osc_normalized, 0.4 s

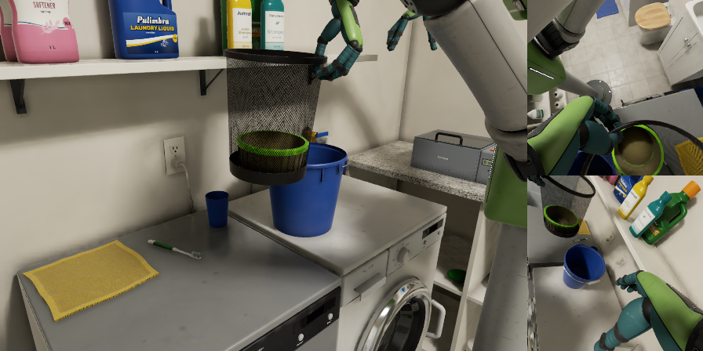R 380 -230 538, 0 0 -100, 89 45 0, 96, tips 15 -12 123, 21 106 124, 4 106 125, -13 107 122, -28 104 102. L 443 260 496, 55 25 -80, 83 -7 55, 0, tips 16 -42 123, 23 -56 124, 5 -58 125, -13 -55 121, -28 -56 109. Camera 102 969 544, 52 -78 -33, -83 -56 0

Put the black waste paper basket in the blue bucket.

[0.000, 0.000, 0.000, 0.000, 0.000, 0.000, -1.00, 0.000, 0.000, 0.000, 0.000, 0.000, 0.000, 0.000, 0.000, 0.000, 0.000, 0.000, 0.000, 0.000, 0.000, 0.000, -0.023, -0.284, 0.130, -0.011, -0.105, -0.328, 1.00, 0.000, 0.000, 0.000, 0.000, 0.000, 0.000, 0.000, 0.000, 0.000, 0.000, 0.000, 0.000, 0.000, 0.000, 0.000]
